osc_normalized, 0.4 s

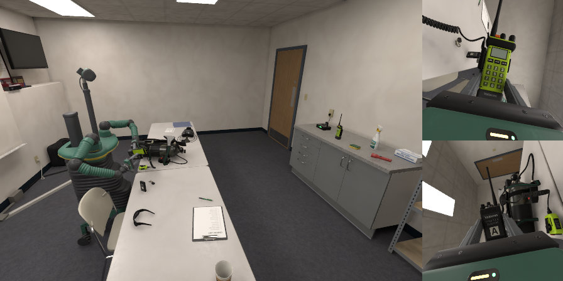R 425 -217 226, 55 82 19, 16 12 -98, 53. L 392 -116 239, 12 -98 -15, -18 -17 97, 58. Base. Camera 756 -1997 1045, 19 91 -36, 98 -20 0

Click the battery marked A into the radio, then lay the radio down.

[0.007, 0.142, 0.040, 0.047, -0.013, -0.003, 0.21, 0.000, 0.000, 0.000, 0.000, 0.000, 0.000, 0.13, 0.000, 0.000, 0.000]
